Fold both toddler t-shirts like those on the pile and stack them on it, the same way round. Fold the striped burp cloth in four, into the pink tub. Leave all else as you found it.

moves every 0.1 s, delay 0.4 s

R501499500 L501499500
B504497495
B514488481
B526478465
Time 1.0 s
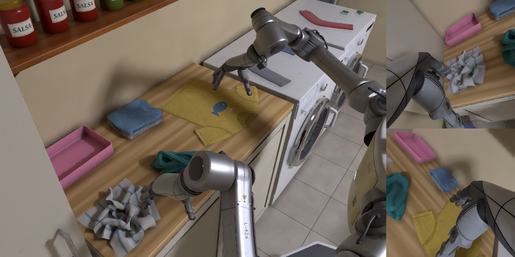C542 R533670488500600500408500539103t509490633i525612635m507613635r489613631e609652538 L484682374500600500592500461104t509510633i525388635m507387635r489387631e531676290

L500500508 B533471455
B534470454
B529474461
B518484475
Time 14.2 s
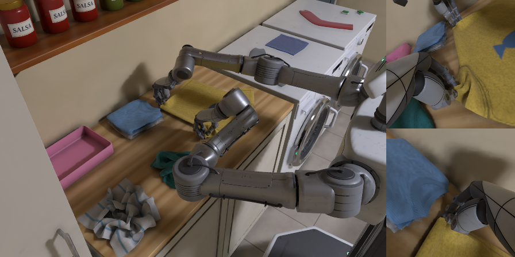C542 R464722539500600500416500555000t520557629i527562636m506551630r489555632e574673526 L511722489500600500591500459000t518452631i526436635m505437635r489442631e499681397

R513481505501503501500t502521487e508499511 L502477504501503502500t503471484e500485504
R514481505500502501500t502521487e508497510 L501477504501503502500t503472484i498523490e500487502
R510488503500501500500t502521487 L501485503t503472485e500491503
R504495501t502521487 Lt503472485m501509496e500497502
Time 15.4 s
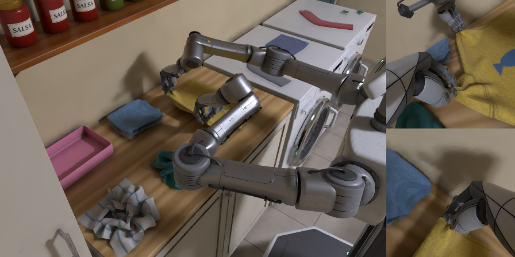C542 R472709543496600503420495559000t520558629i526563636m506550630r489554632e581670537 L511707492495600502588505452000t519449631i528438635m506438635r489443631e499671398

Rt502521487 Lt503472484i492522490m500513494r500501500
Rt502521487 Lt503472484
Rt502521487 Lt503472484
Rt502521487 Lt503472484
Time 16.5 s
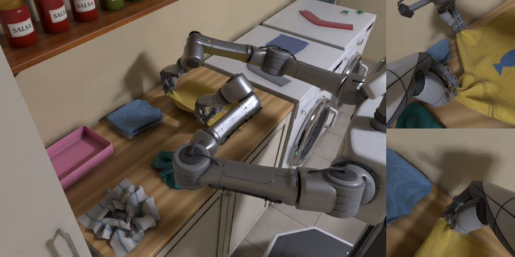C542 R472709543496600503420495560000t520558629i526563636m506550630r489554632e582670537 L512707492495600502587505452000t519449631i529438636m506438635r489445631e499671398

R518487512502504502500t502521487 L501486502502507502500t503472484
R519487512502504502500t502521487 L501486502502507502500t503472484
R519487512502504502500t502521487 L501486502502507503500t503472484
R519487511502504502500t502521487 L501486502502506503500t503472484
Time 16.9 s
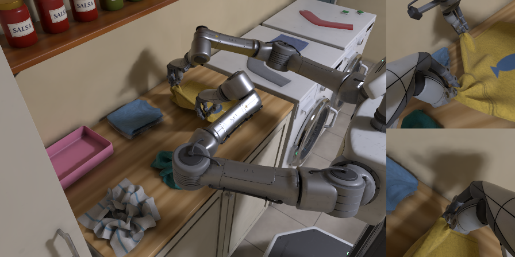C542 R479704550493600507424490564000t520558629i526563636m506550630r489554632e588668544 L512701493492600506582510444000t519448631i529438636m506438635r489445631e498668396

R519488510502504502500t502521487 L501486502503506502500t503472484
R519488510502504502500t502521487 L501486502503507502500t503472484
R518488510502504501500t502521487r500502500 L500487502502507502500t503472484
R518488509502504501500t502521487 L500486503502507502500t503472484
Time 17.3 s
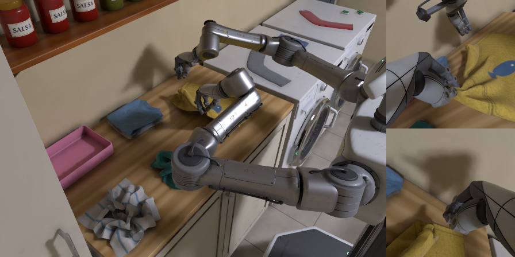C542 R487699555489599510428485568000t520558629i526563636m506550630r489554632e595666550 L512695494489599509575514436000t519448631i529438636m506438635r489445631e498666394

R518489508502504502500t502521487r500501500 L500486503502506502500t503472484
R519489508502504502500t504518489i496476490 L501486503503506503500t503472484
R520489508503503502500t502511494i497481493m500502502 L501487502504506503500t503472484
R520488507503503502500t501503497i501485495m500505503 L500487503504506502500t503472484e499497494
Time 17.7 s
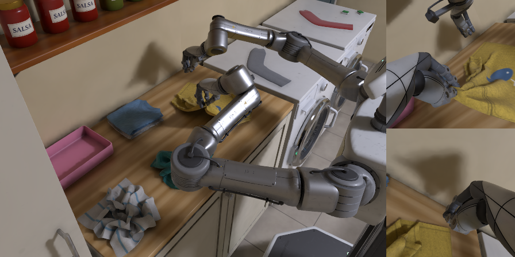C542 R495694560487598514433481572000t520558629i526563636m506550630r489555631e602664555 L512690496487598513568518429000t519448631i529438636m506438635r489445631e498665392

R521489506503503502500t499495501i504490498m501507504e515501508 L499487503504506502500t503472484
R522489505504503502500t498488503i499496499m501508503 L498486504504506502500t503472484
R522491504504504502500i499497500 L498487504504506502500t503472484
R522489504504504502500 L498486505504506502500t503472484
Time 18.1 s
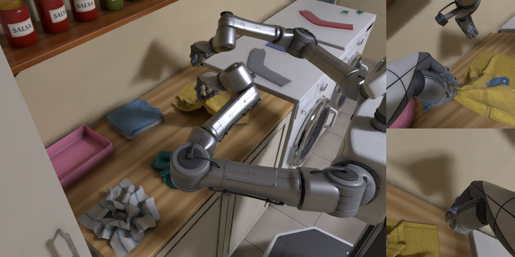C542 R502690564484597518438476574000t520557629i523564637m506550631r489555631e609661559 L511684498485597519561524424000t519448631i529438636m506438636r489445631e497663390

R522489503503503502500m500501501 L499487504504506502500t503472484
R521489503503503502500t498491502i500497500m500501501 L499487504504506503500t503472484
R521490503503503502500t499495502m500497501 L498487505504506503500t503472484
R520491502504504502500i500497499m500496500 L498488505504506502500t503472484
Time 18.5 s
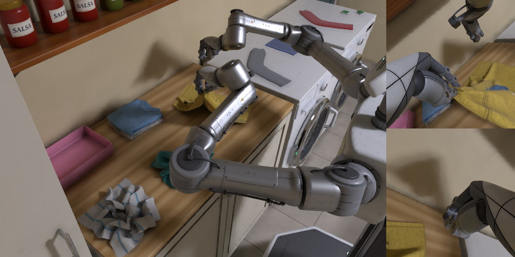C542 R511685567482595525443469576000t518547631i525560637m507558634r489555631e617660563 L510679500484595525553530421000t519448631i529438636m506438636r489445631e497662388

R519491501504504502500 L498489504504506502500t503472484
R518491500503503502500t500502501 L498489504504506502500t503472484
R518491500503503502500t500502500 L499489504504506502500t503472484
R517491500503503502500t501503500 L500490504504505502500t503472484i492523490
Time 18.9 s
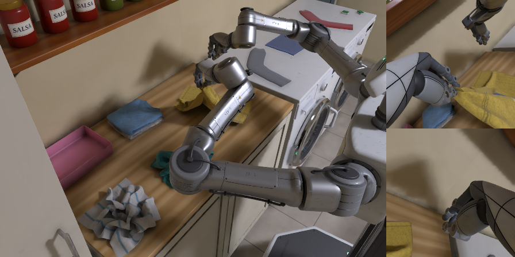C542 R520681569480593530447464577001t517540633i525557637m507557636r489555631e625658565 L509673503483593532544536418000t519448631i529438636m506438636r489445631e497661386

R515491500504502502500t501504500i500499499 L500491503504505501500t503472484
R514493499503502502500 L500492503504505501500t503472484i494525489
R509495499502502501500t500503499i499497499m500499500 Lt503472484i501528488
Rt502518493i497489496m499494498 L500497500t503472483
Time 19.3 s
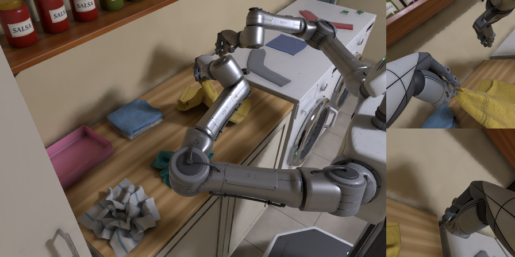C542 R528678570478591536453458577000t517542634i525556636m507555635r489555631e631656567 L509669506483591538536542417000t519448631i529438636m506438636r489445631e497662385

R500499499t503529486i496483492m499491495 L500498499501500500500t503472484m500513494r500501500
Rt502519492i497488495m499495497 Lt503472484
Rt502509496i500492497m500499499 Lt503472484
Rt500500499i503497499m500502501 Lt503472484
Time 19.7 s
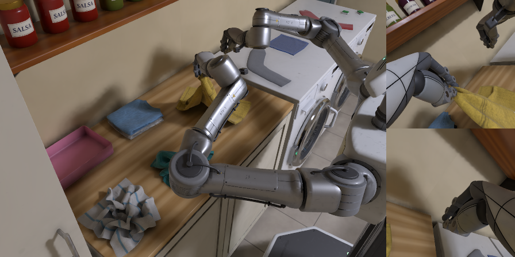C542 R533675571477589540456454577000t517544634i525555635m507555635r489555631e635654568 L508666507484589543531546417000t519448631i528437637m506439636r489445631e497663384

Rt500498499 Lt503472484
Ri500498499 Lt503472484
Lt503472484
Ri500499500 Lt503472484
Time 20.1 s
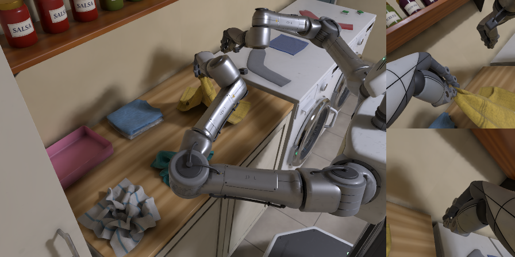C542 R532675571477589540456454577000t518546633i524556636m506553634r489555631e635654567 L508666507484589543531546417000t519448631i529438637m506438636r489446631e497663384

R499500498500499500500 Lt503472484
R496503496499496498500t500499500i500502500m501503500r500503500 Lt503472484
R493505494498493497500t499496501i500506500m501507500r500506500 Lt503472484
R491506494497491497500t499492502i501511501m500511501r500509500 Lt503472484
R491506494497491497500t499496501i500506500m500506501r500505500 Lt503472484
R491505493497492497500t499495500i500505500m500506500r500506500 Lt503472484
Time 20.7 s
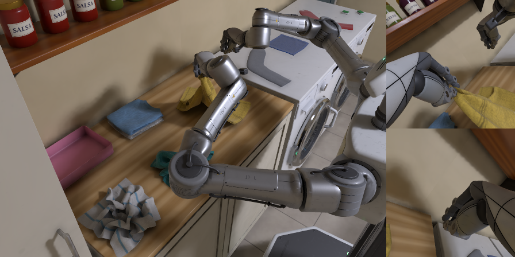C542 R532675571477589540455454577000t517543633i525555636m506553635r489555631e635654567 L508666507484589543531546417000t519448631i529438637m506438636r489446631e497663384

R491505493497492497500t500499500i499501499m500502500r500503500 Lt503472484
R491506493497491497500t499495500i500505500m500505500r500505500 Lt503472484
R492506494497491497500t500498500i500503500m500502500r500502500 Lt503472484
R492506494497492497500t499495500i500505500m500505500r500505500 Lt503472484
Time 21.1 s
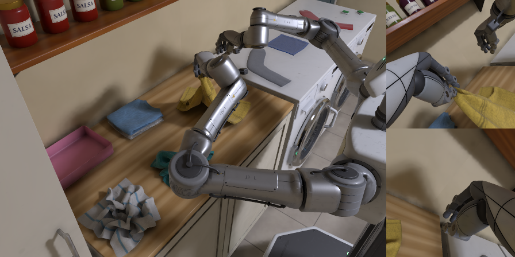C542 R528679568477591534444459573010t516537634i525564636m506563635r489563631e634655568 L508666507484589543531546417000t519448631i529438637m506438636r489446631e497663384

R491506494497492497500t500498500i500502500m500502500r500502500 Lt503472484
R490506494498492497500t499495500i500505500m500505500r500505500 Lt503472484
R491506494498492497500t500498500i500502500m500502500r500502500 Lt503472484
R491506494497491497500t499495500i500505500m500505500r500505500 Lt503472484
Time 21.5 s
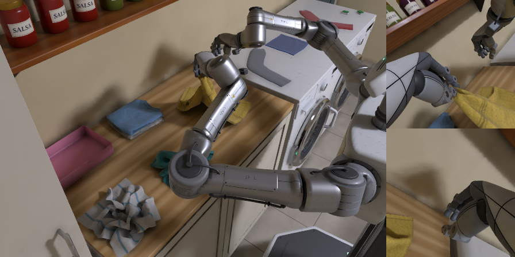C542 R524682566478594527434466566017t516534634i525568635m507567635r489568631e633657568 L508666507484589543531546417000t519448631i529438637m506438636r489446631e497663384

R491506493497491497500t500498500i500502500m500502500r500502500 Lt503472484
R491506494497492497500t499495500i500505500m500505500r500505500 Lt503472484
R491506494497492497500t500498500i500502500m500502500r500502500 Lt503472484
R491506494497492497500t499495500i500505500m500505500r500505500 Lt503472484
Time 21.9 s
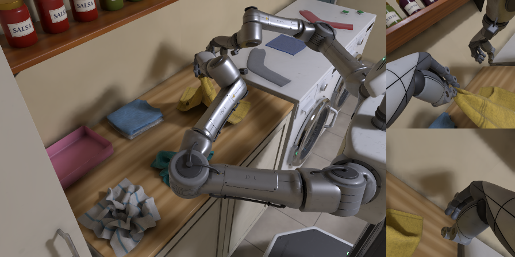C542 R520685563480596521425472559026t515530634i525572635m507572635r488572631e631659567 L508666507484589543531546417000t519448631i529438637m506438636r489446631e497663384

R491506494498492497500t500498500i500502500m500502500r500502500 Lt503472484
R491506493498492497500t499495500i500504500m500505500r500505500 Lt503472484
R491506493497492497500t500498500i500502500m500502500r500502500 Lt503472484
R491506494497492497500t499495500i500505500m500505500r500505500 Lt503472484
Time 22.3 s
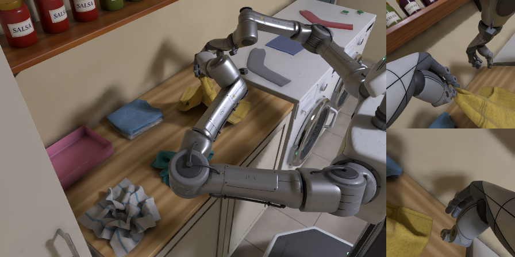C542 R516688561483598514416478550034t514525634i525576635m507576635r488577631e628661567 L508666507484589543531546417000t519448631i529438637m506438636r489446631e497663384

R491506494497491497500t500498500i500502500m500502500r500501500 Lt503472484
R491506494497491497500t499495500i500504500m500504500r500504500 Lt503472484
R492505494498493497500t499493500i500506500m500506500r500507500 Lt503472484
Rt498490500i500509500m500509500r500510500 Lt503472484
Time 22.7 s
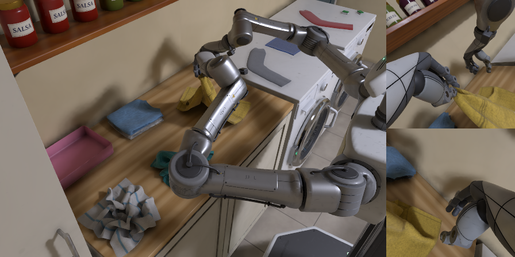C542 R512691558487599508410484540043t514521634i525580635m507581635r488581632e624663566 L508666507484589543531546417000t519448631i529438637m506438636r489446631e497663384

R500500498t498490500i500511500m500511500r500511500 Lt503472484
Rr500507500 Lt503472484
Ri500504500 Lt503472484
Lt503472484
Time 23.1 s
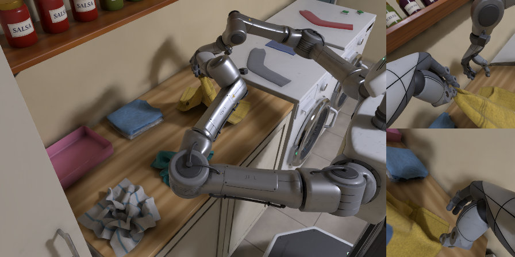C542 R508694556491600503405491529053t513516634i525585635m507586635r488586632e620665564 L508666507484589543531546417000t519448631i529438637m506438636r489446631e497663384

Lt503472484
R500499498 Lt503472484
Lt503472484
R500499498 Lt503472484
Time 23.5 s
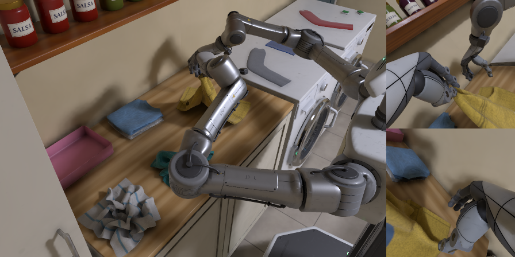C542 R508695556491600503405491529074t511506634i525596635m507596635r488597632e620666564 L508666507484589543531546417000t519448631i529438637m506438636r489446631e497663384

Lt503472484
Lt503472484
R501499499 Lt503472484
R504499499500501501500 L500498498499503500500t503472484
R509499500500502502500 L498497498499507500500t503472484
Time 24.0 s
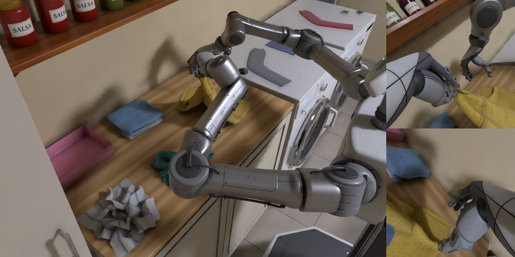C542 R508695555491600503405491529074t511506634i525596635m507596635r488597632e619666564 L508666507484589543531546417000t519448631i529438637m506438636r489446631e497663384

R512499501501502502500 L498496498499509500500t503472484
R512498501501503502500 L497496498499509500500t503472484
R511499500501503502500 L497495498499509500500t503472484
R511499501501503502500 L498496497499509500500t503472484
R511499501501503502500 L497496497499509500500t503472484
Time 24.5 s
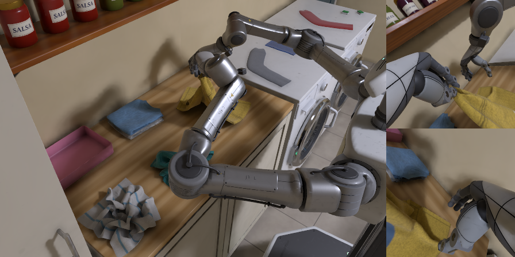C542 R509695555490599503405490530074t511506634i525596635m507596635r488597632e621666565 L508666507486589543527545415000t519448631i529438637m506438636r489446631e497662383

R512499500501502502500 L497496497499509500500t503472484
R512499500501502502500 L497496498499509500500t503472484
R512499500501503502500 L498495498499509500500t503472484
R511499501501503502500 L498495498499509500500t503472484
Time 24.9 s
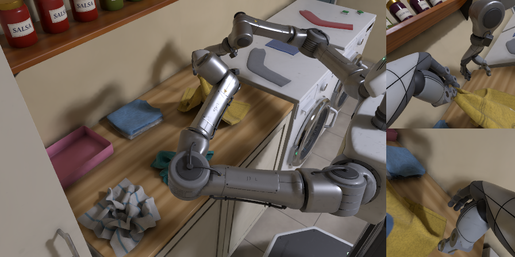C542 R514695556487599505407486534074t511506634i525596635m507596635r488597632e627665567 L507664507492590543515544411000t519448631i529438636m506438636r489446631e497660380

R511499501501503502500 L498496498499509500500t503472484e501493501
R511499501 L497496498498509500500t503472484i492524489
R511498500501503501500 L497495498498509500500t503472484
R512499500501503502500 L498495498499509500500t503472484
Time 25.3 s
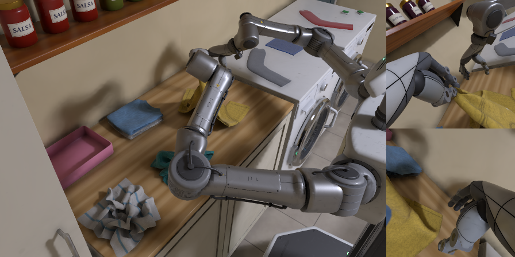C542 R519695557484598507409482538074t511506634i525596635m507596635r488597632e632665568 L505663506498591542503542409000t519448631i529438636m506438636r489446631e497657379

R512499500501503502500 L498497497499509499500t503472484
R511499501501503502500 L498496498499509499500t503472484
R511499501501503502500 L497496498499509500500t503472483
R511499500501502502500 L497496498498509500500t503472483
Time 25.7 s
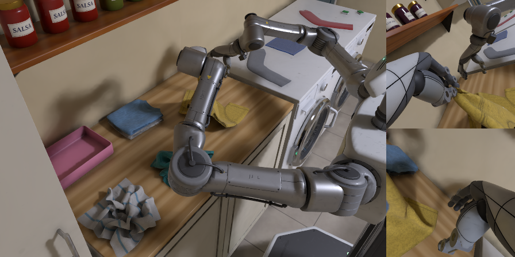C542 R523695558482598509411480541074t511506634i525596635m507596635r488597632e637665569 L504662506503592540490540409000t519448631i528438637m506438636r489446631e497654379

R511499500501502502500 L498496498498508500500t503472483
R508499500500502501500 L500496498499506500500t503472483e501499509
L500498498t503472483e501497503
R501499499500500500500 Lt503472484e500501503
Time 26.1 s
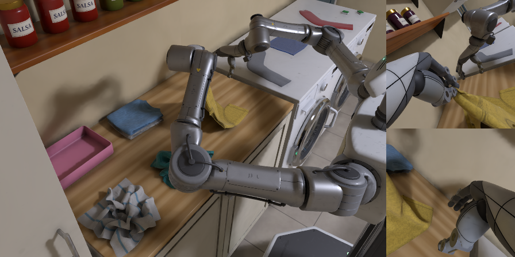C542 R528695559479597511414476545074t511506634i525596635m507596635r488597632e642664570 L503660505509592538478539411000t519448631i528437637m507438636r489446631e497655382

Lt503472484
Lt503472483
Lt503472483
Lt503472483
